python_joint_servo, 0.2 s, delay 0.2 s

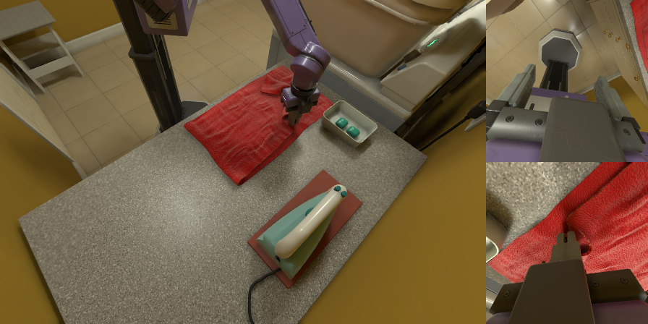R joints 131 6 -39 82 52 -66 38, 520 -505 30, 6 2 -100, -94 -33 -6, 4. L joints 140 13 85 87 96 122 -147, 358 -28 310, 0 0 -100, 0 -100 0, 94. Torso joints 721. Camera 351 -990 586, 2 49 -87, 100 5 5
right.servo_j([2.283, 0.108, -0.680, 1.431, 0.902, -1.151, 0.663])
right.gripper.move(0.004)
left.servo_j([2.443, 0.231, 1.481, 1.525, 1.678, 2.136, -2.558])
left.gripper.move(0.094)
torso.move(0.721)

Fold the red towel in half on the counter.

right.servo_j([2.303, 0.096, -0.685, 1.424, 0.901, -1.183, 0.690])
right.gripper.move(0.002)
left.servo_j([2.444, 0.233, 1.481, 1.526, 1.679, 2.135, -2.557])
